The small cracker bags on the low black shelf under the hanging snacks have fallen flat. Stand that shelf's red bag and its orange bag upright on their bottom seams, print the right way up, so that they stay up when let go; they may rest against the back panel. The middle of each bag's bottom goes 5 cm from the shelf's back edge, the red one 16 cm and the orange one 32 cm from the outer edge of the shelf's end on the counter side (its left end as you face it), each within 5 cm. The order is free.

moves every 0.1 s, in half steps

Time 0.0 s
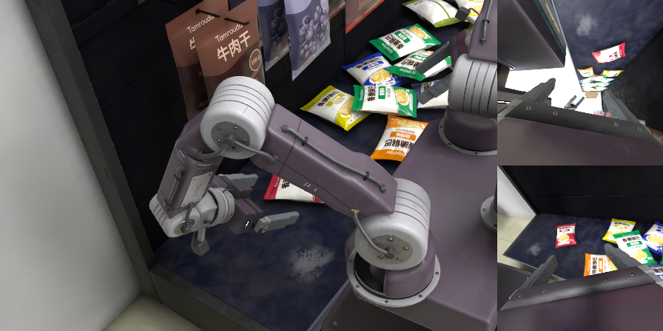C542 R568748578425565511517502599110e606645548 L480736485556557559438482576110e476644435

R500498500
R500502500 L500504500
R501514498e500514500 L500514500e500514500
R499528497e500530500 L501528498e501530498
R498540499e500542500 L501540498e500542500
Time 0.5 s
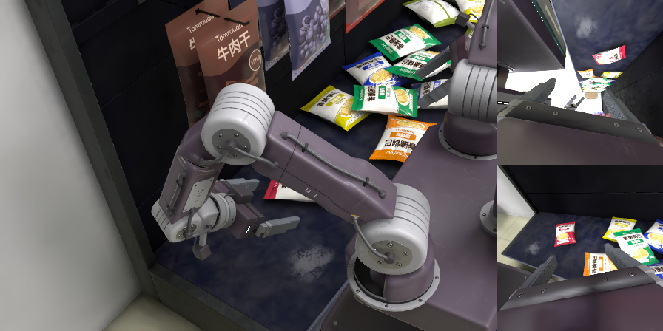C542 R568752578425565511517503599110e606649548 L480741485556557559438482576110e476648436

R500550500e502550504 L498550499e496548500
R500552500e502550504 L498550499e494550501
R500548500e501546503 L500548500e497546501
R500542500e500542500 L501544498e500542500
R501540498e501542498 L501542498e500542500
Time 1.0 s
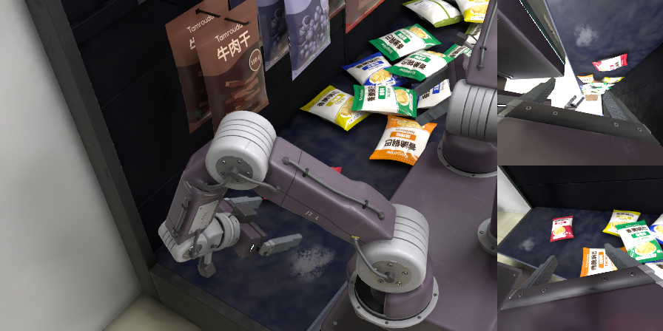C542 R568765578425565511516502599110e607661549 L480753485556557559438482576110e475660436

R501538498e499540497 L500538500e503540499
R500540500e498542499 L500540500e502542501
R500542500e500544500 L500542500e500544500
R500540500e500542500 L500542500e500544500
R500538500e499540497 L500540500e500542500
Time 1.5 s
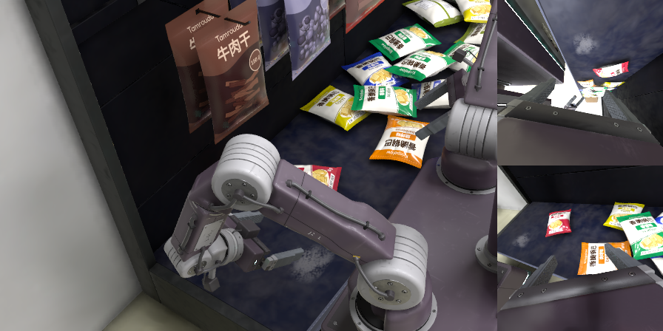C542 R568775578425565511517503599110e607672549 L480763485556557559438482576110e475671436

R500532500e497536493 L501532498e506536499
R498518499e495524492 L501518498e507524497
hold
R501500498
hold
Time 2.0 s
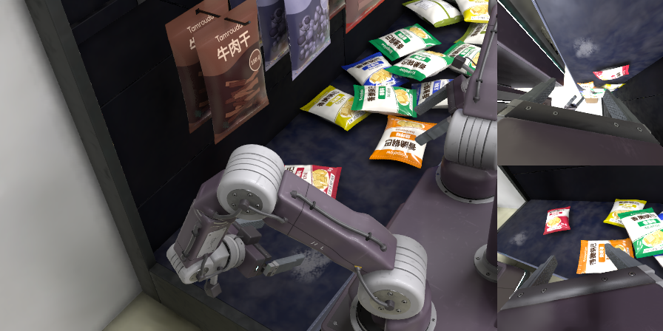C542 R568780578425565511516502599110e606677547 L480768485556557559438482576110e477676435

R500500500
hold
hold
R500500500502496497500
R499502502504492490500
R499506506506486483500
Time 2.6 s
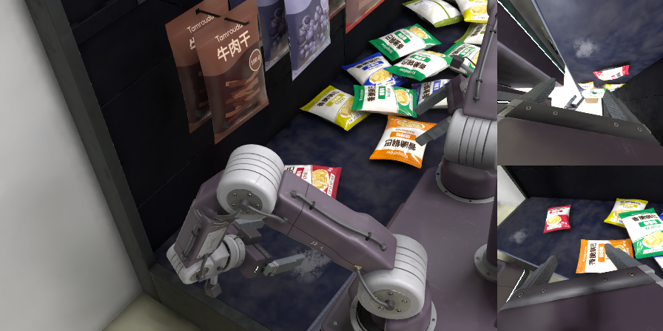C542 R568780578427567510514501599110e605677548 L480768485556557559438482576110e476676435

R499506509509478477500
R499506509511474474500
R500506512512474472500
R498506511512476472500
R500504512512476472500
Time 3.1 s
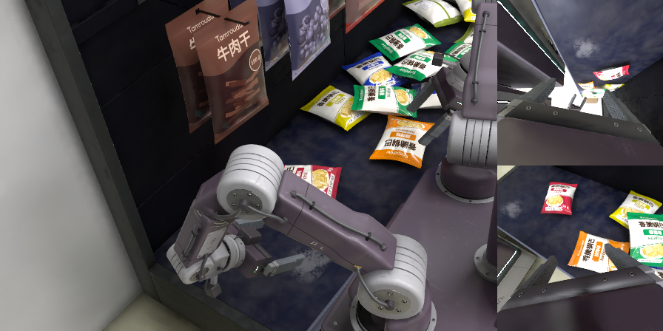C542 R567782581443582502491491599110e596672547 L480768485556557559438482576110e476676435

R500504512512476472500
R500506512512474472500
R500508512512474472500
R499508513514476473500
R499506513514476473500
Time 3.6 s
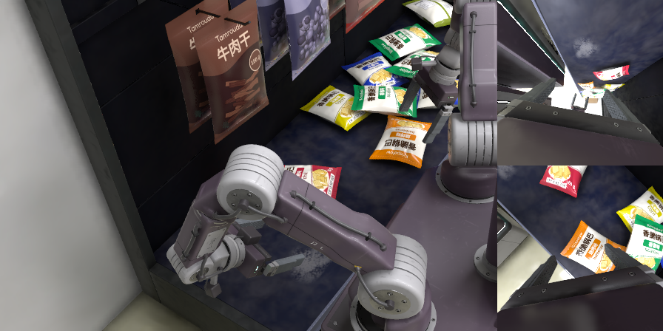C542 R567784584462593501468486594110e586669546 L480768485556557559438482576110e476676435

R499506513516474474500
R499506516516474474500
R499506513516474474500
R499504513515474476500
R499504513516472477500
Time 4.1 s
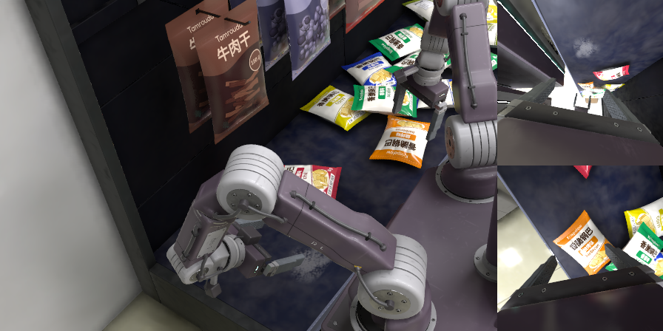C542 R567786588485599508442485580110e578668544 L480768485556557559438482576110e476676435

R498506515517472480500 L500500500
R496508514520472482500
R493512515521470485500
R490516517522470490500
R485520517525470494500
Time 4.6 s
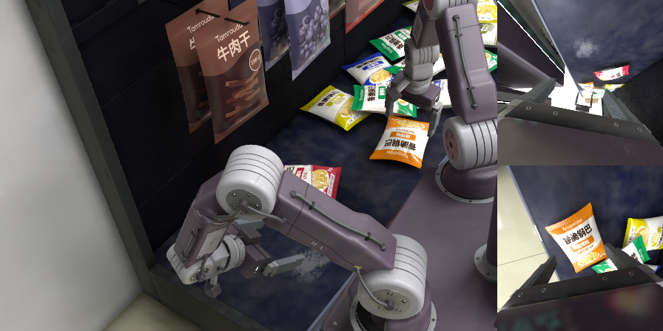C542 R565789592496597524421482558110e573668544 L480768485556557559438482576110e476676436

R484520514525472497500
R488514509520478498500
R492508505514486499500
R496504502
hold
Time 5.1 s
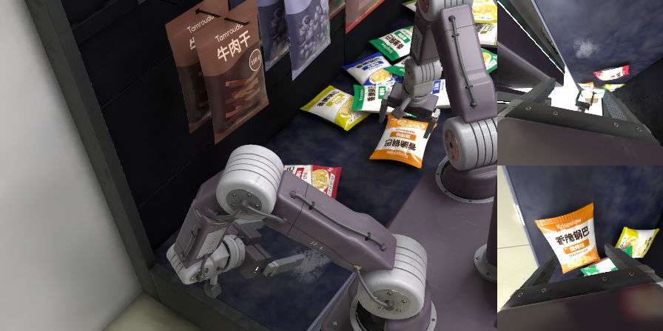C542 R563793595492592537412476541110e572670546 L480768485556557559438482576110e476676436

R500498500502500501500
hold
R500498500500500500500
R500498500
hold
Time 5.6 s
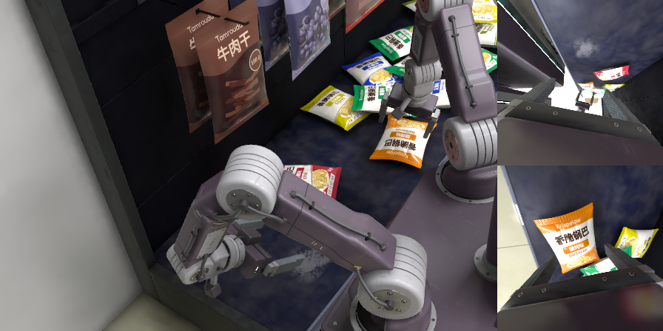C542 R563793595492592538412476541110e572670546 L480768485556557559438482576110e476676436

R500502500
R501510506
R502522508502500501500
R503532511502502501500
R503536511
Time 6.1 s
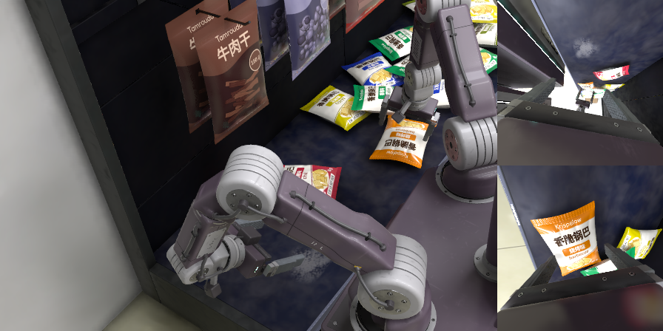C542 R563797596492592538412475541110e572674550 L480768485556557559438482576110e476676436

R503532507
R502528501
R500526500
R500524500500500500500
R500518500
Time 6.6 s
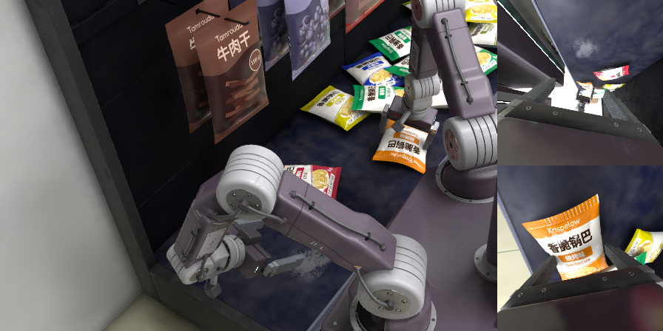C542 R563805597492592538412476541110e571681556 L480768485556557559438482576110e476676436

R500512500
hold
hold
hold
R498500499499500502460
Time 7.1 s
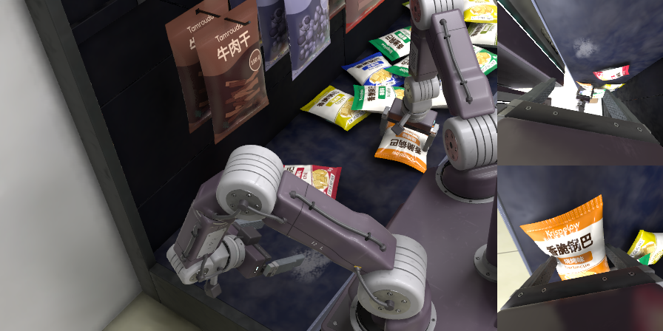C542 R563807597493592538412476541110e570682557 L480768485556557559438482576110e476676436

R498500499499500502460
R500500500500500500460
R500500500502500501460
R500500500502500501490
R500500500499500502490
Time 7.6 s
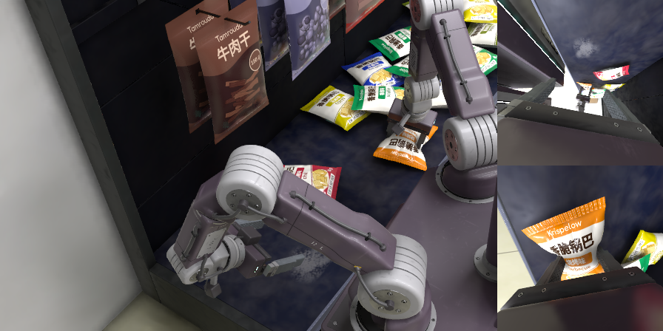C542 R563807597493592538412476541070e570682557 L480768485556557559438482576110e476676436

hold
R499498502502500501500
hold
R498500499
hold
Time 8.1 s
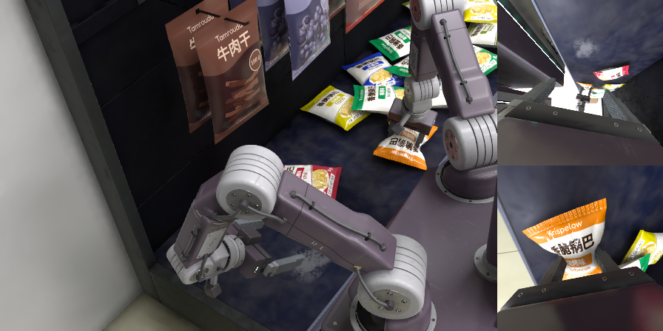C542 R563807597493592538412476541063e570682557 L480768485556557559438482576110e476676436

hold
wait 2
R498490496
R494478491
R489466484500500500500
R486456480
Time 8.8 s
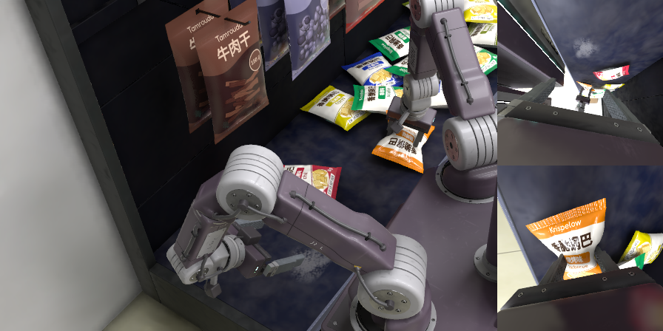C542 R562803595493592538412476541062e570678554 L480768485556557559438482576110e476676436

R486450477
R486450477
R488460481
R492472486
R495486492
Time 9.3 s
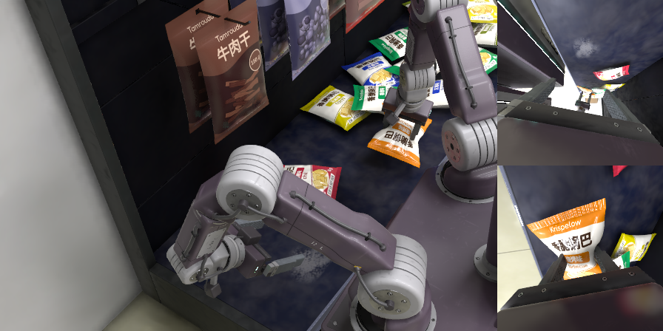C542 R559793590493592538412476541062e569669544 L480768485557557559438482576110e476676436

hold
R500498500
hold
hold
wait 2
R502496501
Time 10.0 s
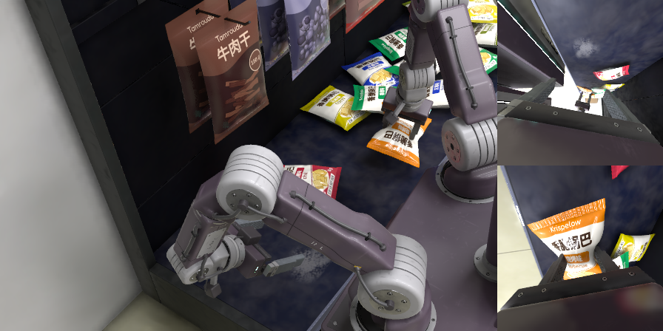C542 R559792590493592538412476541062e569669544 L480768485556557559438482576110e476676436

hold
hold
hold
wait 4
R480492497501504506500
R458484493503510511500
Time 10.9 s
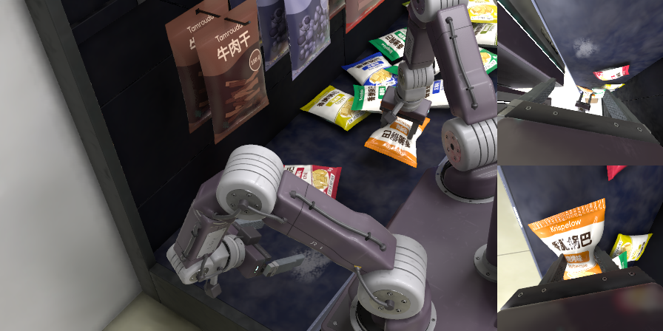C542 R556791590491592539414474543062e568669543 L480768485556557559438482576110e476676436

R428474487503518518500
R407468480503524525500
R396464478503524530500
R397464477502524532500
R399462478501522533500
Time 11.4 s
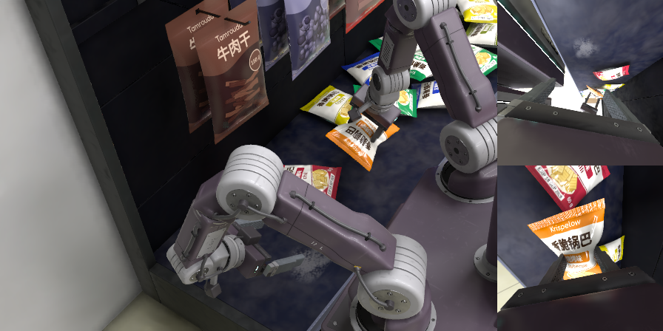C542 R532783585480588544433455559062e560665535 L480768485556557559438482576110e476676436

R399462478501522533500
R399462478500522535500
R400466479498520534500
R402466480500520535500
R403466478499520537500
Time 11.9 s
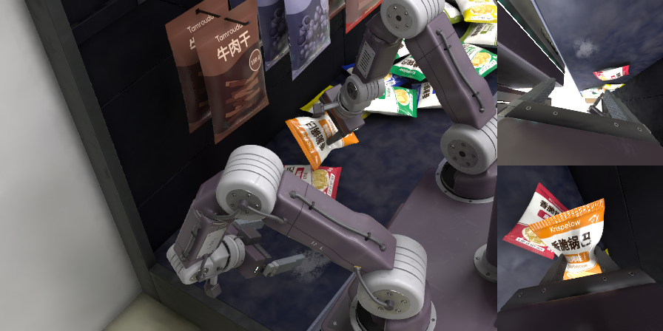C542 R507775580464579549461439569062e553664527 L480768485556557559438482576110e476676436

R406468477497518536500
R409470480497518536500
R414472480497518536500
R418474480495518535500
R423476483495518535500
